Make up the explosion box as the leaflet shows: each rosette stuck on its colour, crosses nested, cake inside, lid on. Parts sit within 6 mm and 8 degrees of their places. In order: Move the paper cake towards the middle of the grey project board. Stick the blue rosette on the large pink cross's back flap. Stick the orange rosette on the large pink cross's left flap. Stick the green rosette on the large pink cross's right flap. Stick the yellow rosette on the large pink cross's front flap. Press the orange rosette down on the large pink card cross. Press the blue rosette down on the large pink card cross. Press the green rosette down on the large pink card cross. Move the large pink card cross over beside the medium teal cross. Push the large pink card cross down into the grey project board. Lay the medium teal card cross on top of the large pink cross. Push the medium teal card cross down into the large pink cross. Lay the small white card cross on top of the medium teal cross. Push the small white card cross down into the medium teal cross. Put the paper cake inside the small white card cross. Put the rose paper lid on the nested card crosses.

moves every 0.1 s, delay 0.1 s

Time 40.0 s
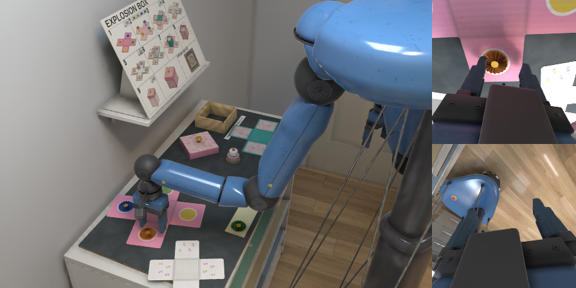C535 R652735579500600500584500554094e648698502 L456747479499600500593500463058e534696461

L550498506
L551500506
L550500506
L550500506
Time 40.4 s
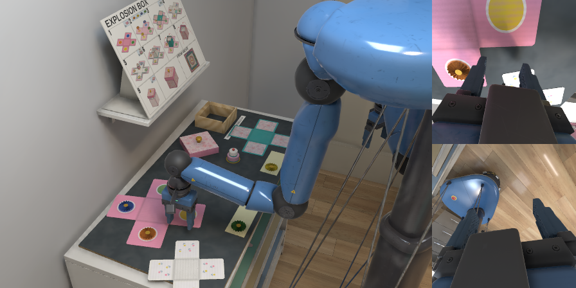C535 R652735579500600500584500554094e648698502 L478745481499600499593501463058e553699457

L551500506
L551499506
L549499506
L545500505
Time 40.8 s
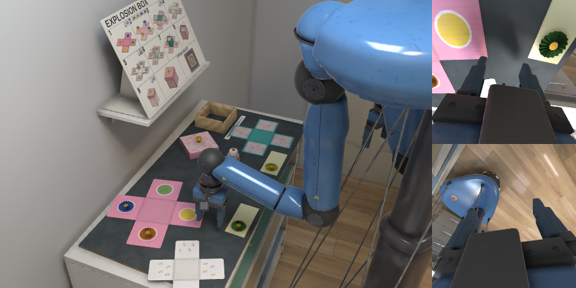C535 R652735579500600500584500554094e648698502 L501745484499600499593501463058e572697448

L539500505
L529500504
L520501502
L510500501
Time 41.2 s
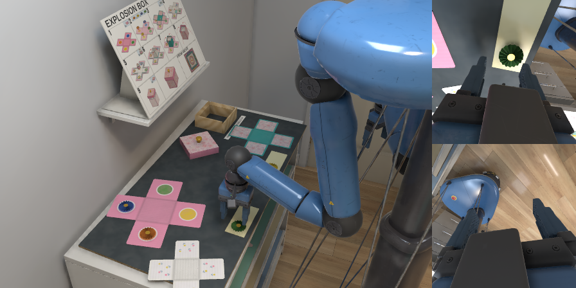C535 R652735579500600500584500554094e648698502 L519745486499600499593501463058e581693435

hold
hold
hold
hold
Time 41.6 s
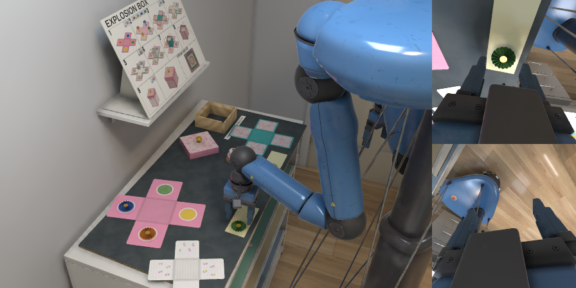C535 R652735579500600500584500554094e648698502 L521745486499600500593500463058e582693435

L500508500501500499500
L500516500
L499517500
L500515500
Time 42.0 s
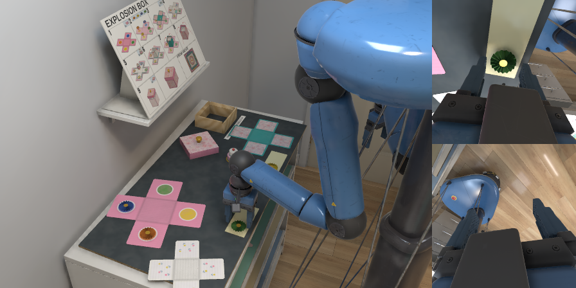C535 R652735579500600500584500554094e648698502 L520750486500600500593500463058e582693435

L500509501
hold
hold
L500499499500500500497
hold
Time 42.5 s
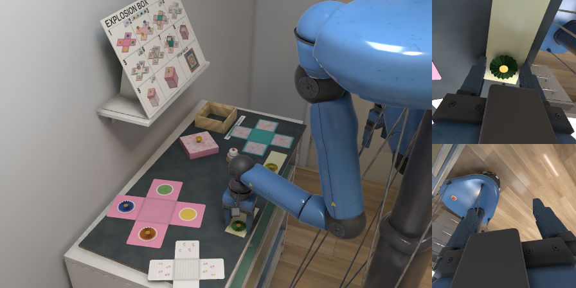C535 R652735579500600500584500554094e648698502 L520753486500600500593500463058e582693435

hold
hold
L500500500500500500497
hold
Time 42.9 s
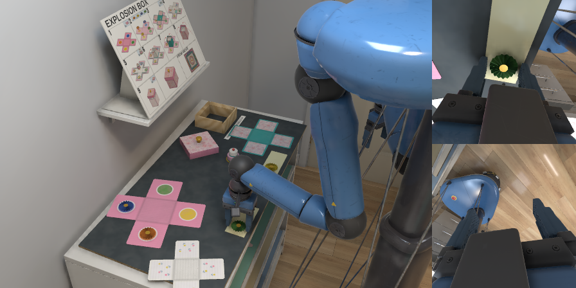C535 R652735579500600500584500554094e648698502 L520753486500600500593500463052e582693435

L500500500500500500497
hold
L500500500500500500497
hold
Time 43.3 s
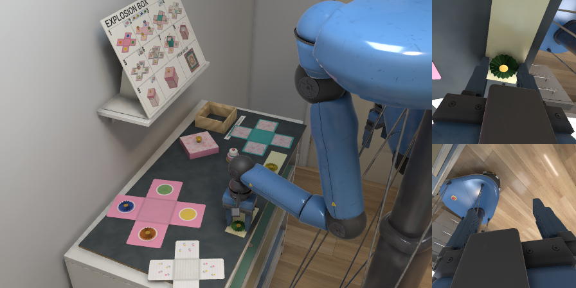C535 R652735579500600500584500554094e648698502 L520753486500600500593500463048e582693435

hold
hold
L500496500
L499491501
L495487504
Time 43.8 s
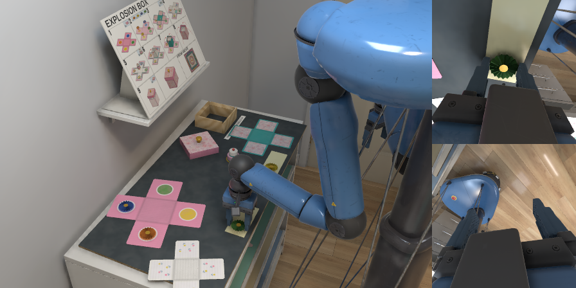C535 R652735579500600500584500554094e648698502 L520751486500600500593500463048e582693435

L488485509
L476489517
L464494524
L458499528
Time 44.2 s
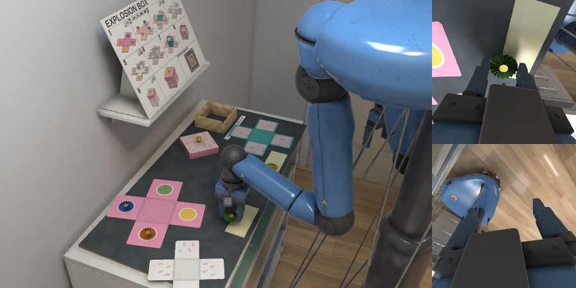C535 R652735578500600500584500554094e648698502 L510746493500600500593500463048e572697444

L456501531
L456502531
L456502530
L456502530
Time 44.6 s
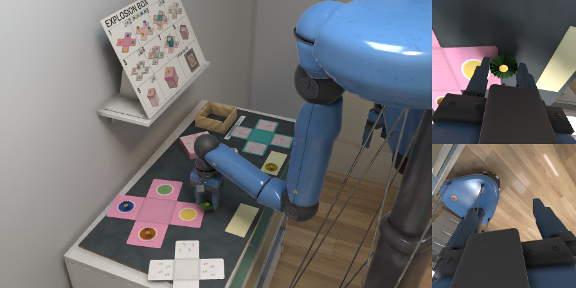C535 R652735579500600500584500554094e648698502 L490747507501600500593499463048e553699459

L456502530
L456502531
L457502531
L460502528
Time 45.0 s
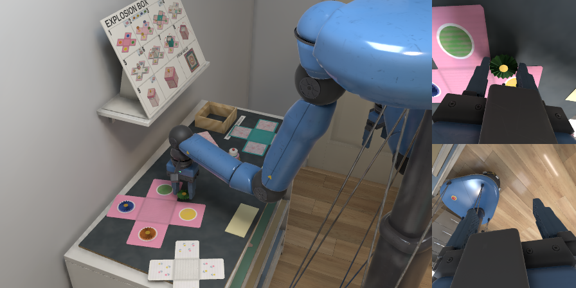C535 R652735579500600500584500554094e648698502 L471749521501600500593499463048e534694473

L464501524
L474501518
L483500512
L492500506
